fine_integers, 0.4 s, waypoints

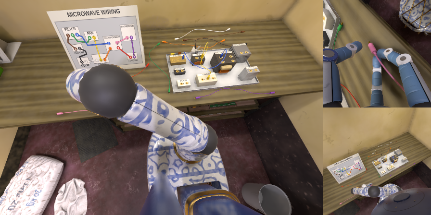R 308 229 866, 7 -71 -70, -7 70 -71, 21, tips 0 -39 147, 7 4 147, -7 4 147. Base. Head -7 66. Camera -1 144 1455, 41 -5 -91, -12 -99 0
30763,22910,86595,-1346,28630,-11944,2144,0,-3946,14696,708,412,14663,-747,408,14669,0,0,0,-1205,11494

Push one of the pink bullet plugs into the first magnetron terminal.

30774,22909,86597,-1343,28632,-11933,0,0,-3058,14697,39,19,14653,-62,37,14642,1,7,1,-1205,11488
